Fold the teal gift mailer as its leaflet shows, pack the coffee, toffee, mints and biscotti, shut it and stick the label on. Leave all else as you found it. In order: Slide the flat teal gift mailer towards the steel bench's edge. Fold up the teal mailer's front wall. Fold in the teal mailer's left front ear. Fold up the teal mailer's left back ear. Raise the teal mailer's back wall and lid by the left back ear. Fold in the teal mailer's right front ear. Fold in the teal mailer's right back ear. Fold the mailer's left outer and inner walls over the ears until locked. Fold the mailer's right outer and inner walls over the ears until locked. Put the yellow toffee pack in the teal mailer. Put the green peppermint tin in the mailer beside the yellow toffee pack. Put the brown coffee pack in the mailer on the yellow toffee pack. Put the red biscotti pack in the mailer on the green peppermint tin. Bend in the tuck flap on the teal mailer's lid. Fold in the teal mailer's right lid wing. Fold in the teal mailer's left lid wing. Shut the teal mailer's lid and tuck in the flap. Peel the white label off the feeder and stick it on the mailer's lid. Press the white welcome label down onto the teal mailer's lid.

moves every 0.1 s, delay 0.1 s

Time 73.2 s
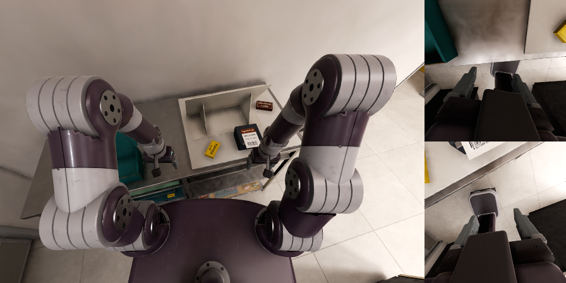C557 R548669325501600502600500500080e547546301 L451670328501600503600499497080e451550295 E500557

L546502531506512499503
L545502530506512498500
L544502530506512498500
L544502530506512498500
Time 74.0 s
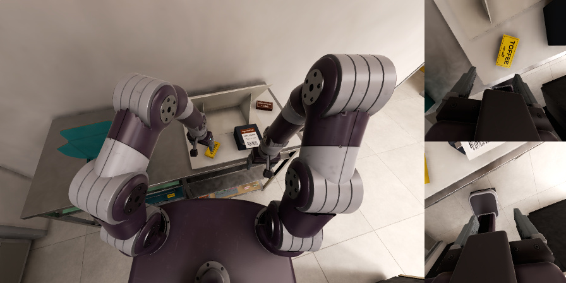C557 R548669325500600502600500500080e547546301 L490672355507598518592500462083e470560307 E500557

hold
hold
L499499498501500499500
hold
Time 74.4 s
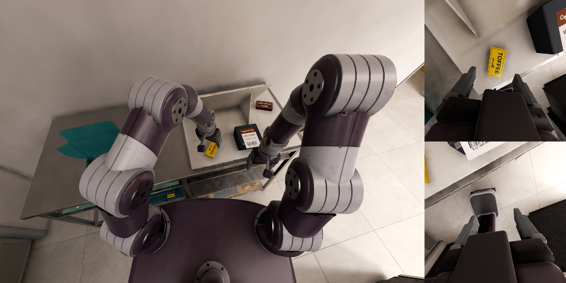C557 R548669325500600502600500500080e546546300 L497673359509598520590500456083e473562309 E500557

hold
L503516503498499501497
L506533507497498501500
L505540507497499501500
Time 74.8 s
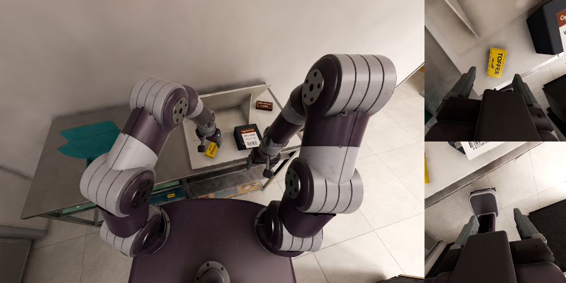C557 R548669325500600502600500500080e547546301 L497676360509598519590500457083e474564311 E500557

L503538504498500501497
L501531500
L500523498501500500497
L499512499
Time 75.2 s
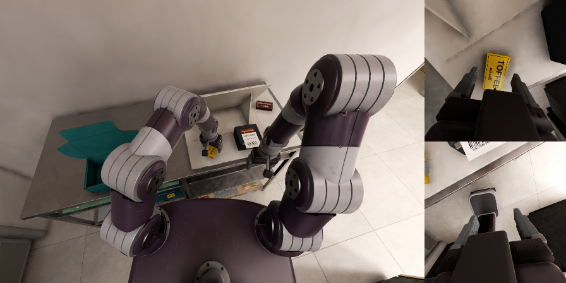C557 R548669325500600502600500500080e546546300 L499692362507599515591500458077e478577319 E500557

L499503499500500499497
hold
L499499499500500500497
hold
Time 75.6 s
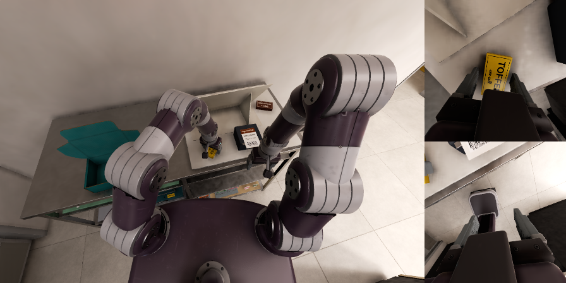C557 R548669325500600502600500500080e546546300 L499695362508599515591500458071e478580321 E500557

L500499499501500500497
hold
L500499499500500500497
hold
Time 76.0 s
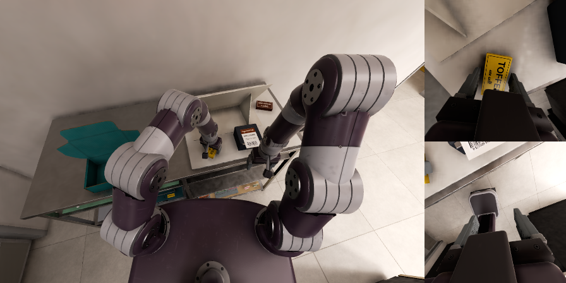C557 R548669325500600502600500500080e546546300 L499695362508598516591500458065e479579320 E500557

L499499499500500500497
hold
L499500499500500500497
hold
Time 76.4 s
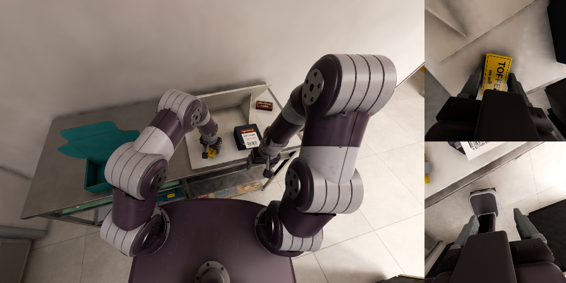C557 R548669325500600502600500500080e546546300 L499695362507598516591500458059e479579320 E500557

L500499499500499500497
hold
L499499499500500500497
L499499499
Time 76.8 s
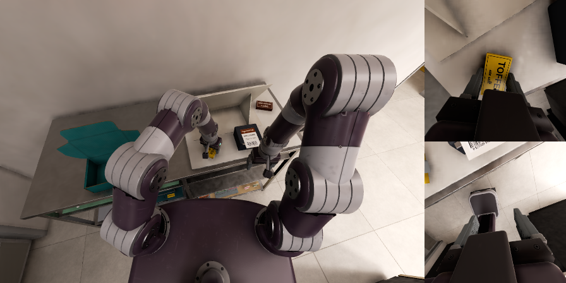C557 R548669325500600502600500500080e546546300 L499695362507598516591500458053e479580320 E500557

L499499499500500500497
hold
L500499499500500500497
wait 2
R514499514502508499500 L499478498501500500500
R528499528503515499500 L497456496502500499500
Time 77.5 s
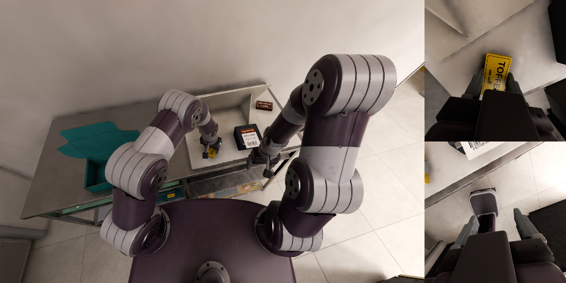C557 R548669325500600502600500500080e546546300 L499695362507599516591500458049e479580320 E500557

R533499532503518499500 L493450490502500499500
R534499533503519499500 L487455483502498499500
R533499532504518498500 L475469476500495499500
R532498532504518498500 L464483472497492500500
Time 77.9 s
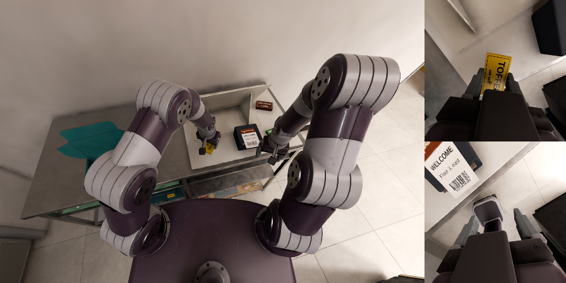C557 R561669338502600506597499475080e554549305 L496676358509598519591500459049e473564310 E500557

R530498530504518498500 L458491470495489501500
R527500526504518498500 L456495470494489502500
R524500521504519498500 L455496469494489502500
R520500515504519498500 L456497468494488502500
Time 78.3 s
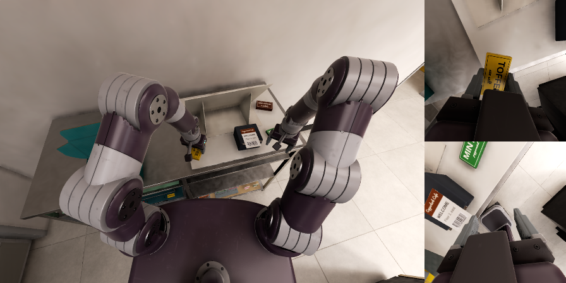C557 R575669352506599510586500450080e560554310 L479671346506599515596499473049e464556302 E500557

R517500512504518498500 L456497468494489502500
R515501512503518498500 L456496469494489502500
R514501515503518498500 L456496470494489502500
R512502519503518499503 L459496471495489502500
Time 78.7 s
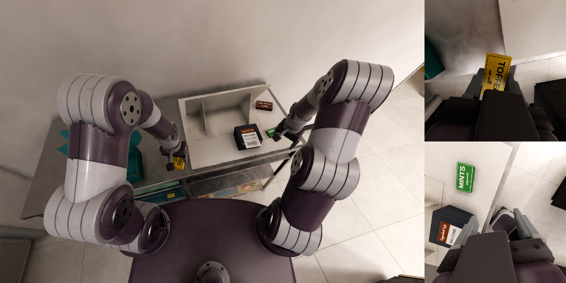C557 R583670358511599512569501427080e563557313 L460670333502600507599499489049e455551297 E500557

R508503528503518499500 L475497481497493501500
R505504538503518499503 L491499492498498501500
R502505545502518499500
R501505544502516499500
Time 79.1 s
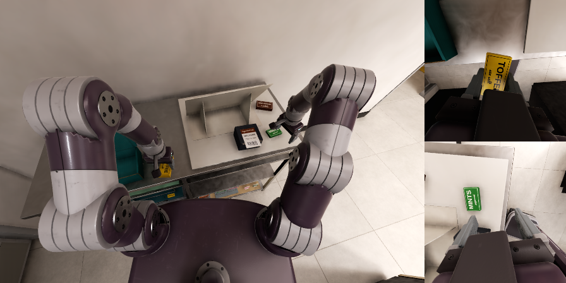C557 R587671371516598511546503411084e564564321 L449669326501600502600499499049e450550294 E500557

R500503527502510499500
R499500508
hold
hold
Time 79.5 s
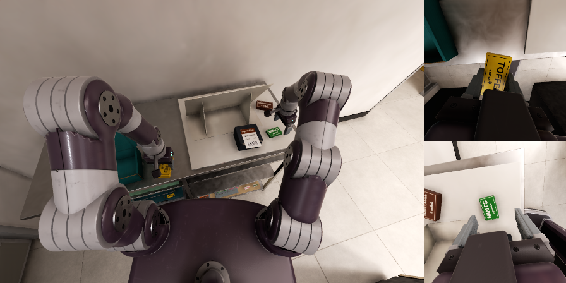C557 R588673383518598510531504405084e563572326 L449669325500600502600500499049e449549292 E500557

hold
hold
L500499501
L499499500
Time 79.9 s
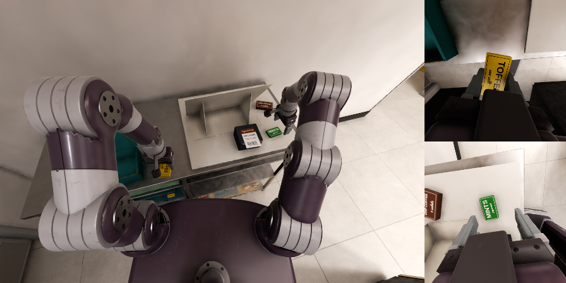C557 R588673383518598510531504405084e563571327 L449669325500600502600500499049e449550293 E500557

hold
hold
hold
hold
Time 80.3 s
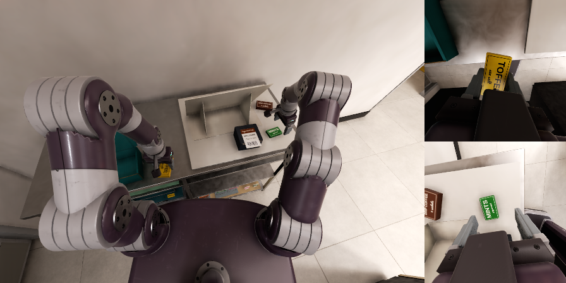C557 R588673383518598511531504405084e563571327 L448669325500600502600500499049e449550293 E500557

R498515507498499501497
R496532513496497501500
R496539513497497501497
R497539510498498501500
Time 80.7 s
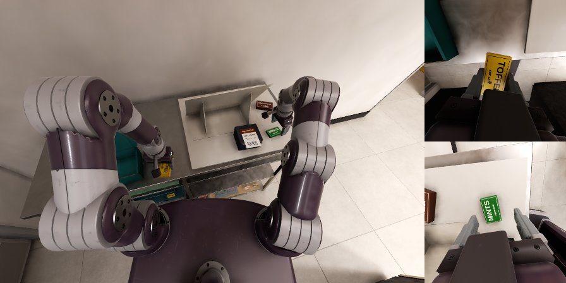C557 R587682387517598507534501406078e563579331 L448669325500600502600500499049e449550293 E500557

R499532504500499500497 L500499499
R499523500
R499512498501500500497
hold
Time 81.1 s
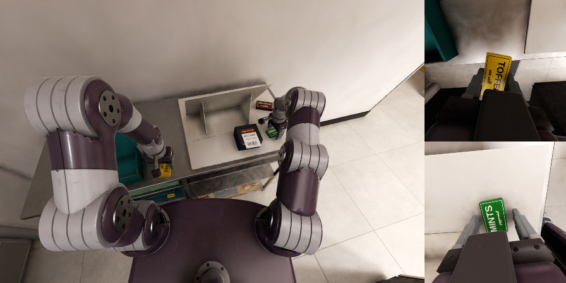C557 R586695389517598506535500406072e564591336 L449669325500600502600500499049e449550293 E500557

hold
R500499499500500500497
hold
R500499499500500500497
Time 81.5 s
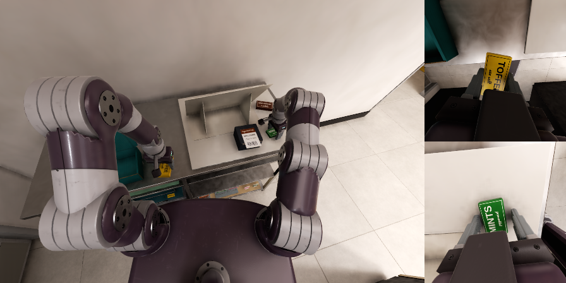C557 R586696389516598506535500406069e564592336 L449669325500600502600500499049e449550293 E500557

hold
R499499499500500500497
hold
R500499499500500500497
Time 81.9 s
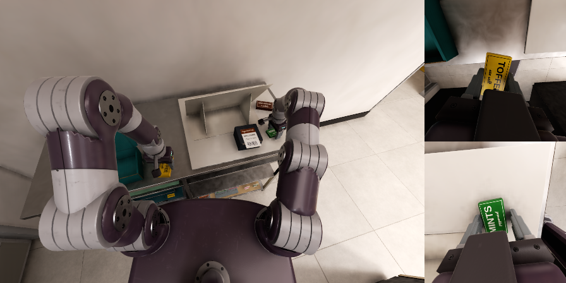C557 R586696389516598506535500406063e564592336 L449669325500600502600500499049e449550293 E500557

hold
R500498499501500500497
hold
R499499499500500500497
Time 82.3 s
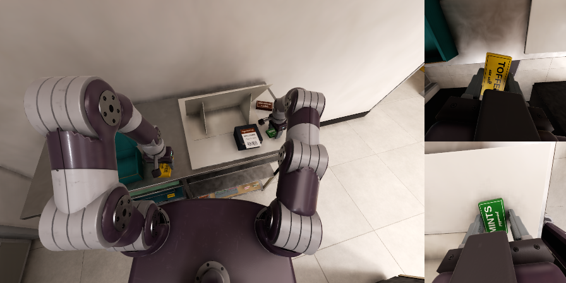C557 R586696389516598506535500406057e564592336 L449669325500600502600500499049e449550293 E500557

hold
R500499499500500500497
R500499499
R500499499500500500497
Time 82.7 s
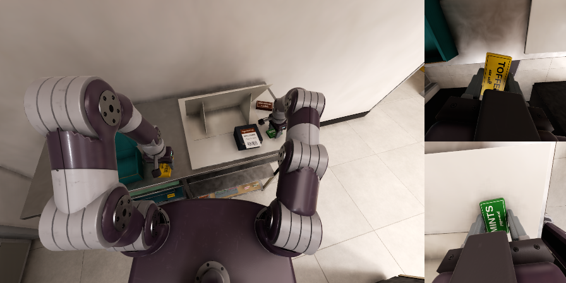C557 R586696389516598506535500406051e564592336 L449669325500600502600500499049e449550293 E500557

hold
R499499499500500500497
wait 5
R499498498
hold
hold
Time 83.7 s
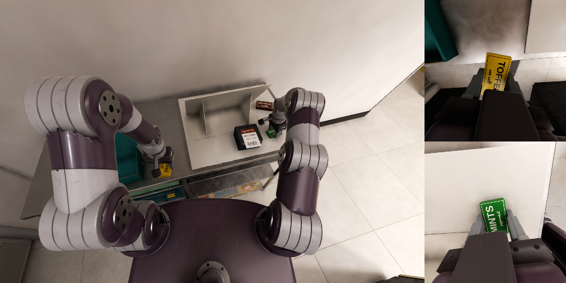C557 R586696389516598506535500406049e564592336 L449669325500600502600500499049e449550293 E500557

hold
R499478498
R499457495501500499500
R497449489503499499500
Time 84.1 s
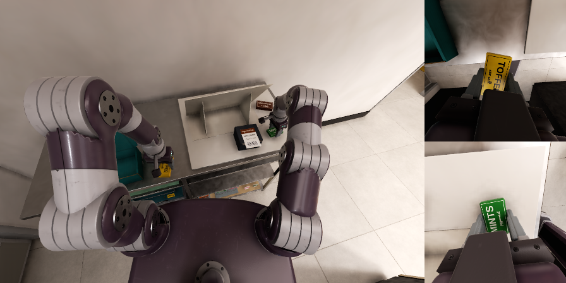C557 R586689388516598507535500406049e563589335 L448669325500600502600500499049e449550293 E500557

R496452482503497499500
R498460476502491499500
R501469472500486500500
R502478471499483501500
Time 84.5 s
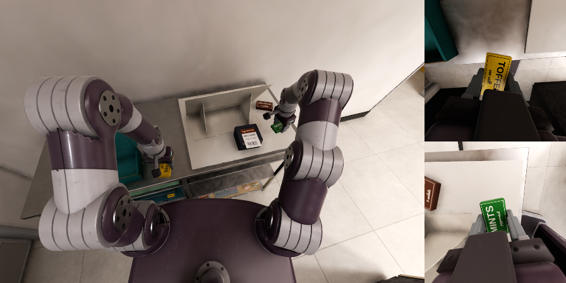C557 R585671380517598512544504410049e562570325 L449669326500600502600500499049e450550293 E500557

R502481471499482500500
R500483470498482500500
R496484469497483500500
R491486469498483500500
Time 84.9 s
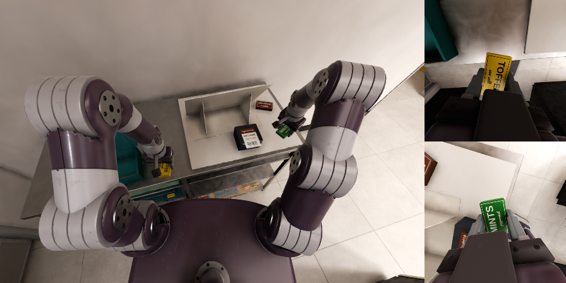C557 R585664368513598515566502425049e562558315 L449669326500600502600500499049e449550293 E500557

R485487468498482500500
R478489466497482501500
R473491464497482501500
R471492464497482500500
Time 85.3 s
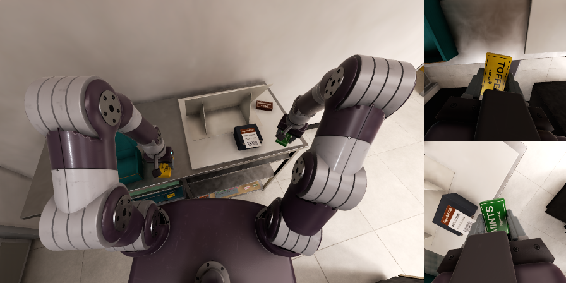C557 R578659354509599515584501445049e559550305 L449669326500600502600500499049e449550294 E500557

R470493464497483500500
R469497465497483501500
R469503467496482502500
R469512469494482502500
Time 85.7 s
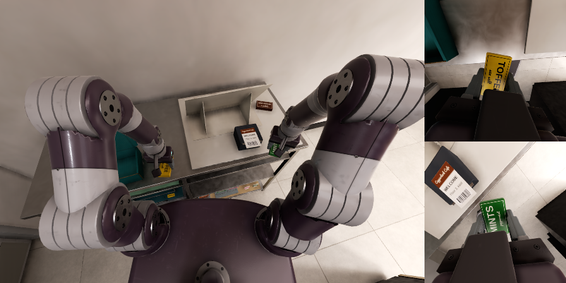C557 R565657339505599513595499469049e553543294 L449669326500600502600500499049e450550294 E500557

R470519471493483502500
R471523474494484502500
R472524475494485502500
R482515483496490501500
